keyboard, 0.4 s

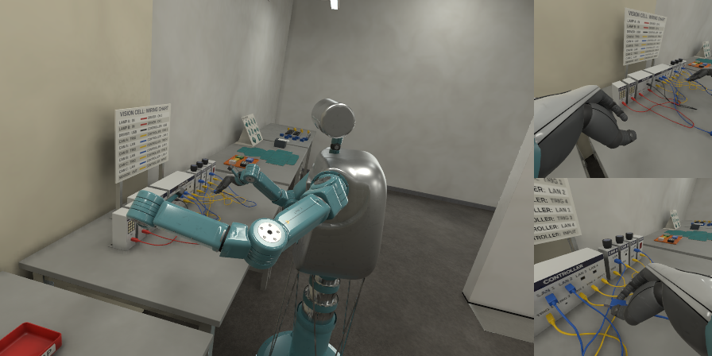R -159 565 1431, -66 75 -8, -13 0 99, 3, tips 15 33 124, 16 58 125, 6 44 63. L -239 463 832, 36 74 56, 84 0 -54, 12, tips 15 -28 125, 15 -66 125, 6 -43 74. Base. Camera 694, 5 31 95, 99 -14 0

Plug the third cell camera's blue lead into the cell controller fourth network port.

R> a59 f3 w56 e16 l1 x3
